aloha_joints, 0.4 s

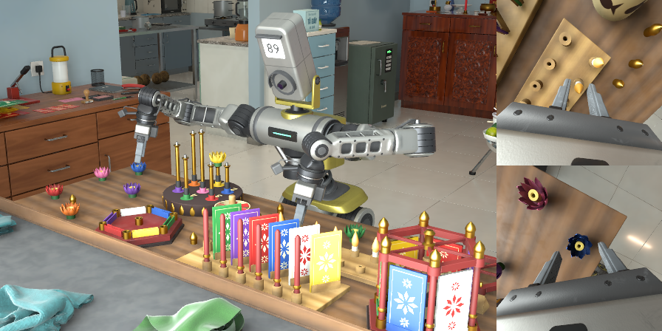R joints 142 96 -120 119 -95 108 -111, 327 -452 66, 14 -15 -98, -73 -68 0, 70. L joints 131 68 -124 104 -69 81 -31, 429 322 57, 10 -18 -98, -88 -47 -1, 32. Torso joints 223. Base. Camera 1665 1307 680, -70 -66 -29, -68 73 -1
[2.284, 1.194, -2.166, 1.814, -1.213, 1.408, -0.544, 0.29, 2.487, 1.675, -2.092, 2.080, -1.656, 1.883, -1.941, 0.64, 0.223, 0.000, 0.000, 0.000]

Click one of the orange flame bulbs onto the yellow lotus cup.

[2.283, 1.194, -2.165, 1.814, -1.213, 1.407, -0.544, 0.00, 2.487, 1.675, -2.092, 2.080, -1.656, 1.883, -1.941, 0.64, 0.223, 0.000, 0.000, 0.000]
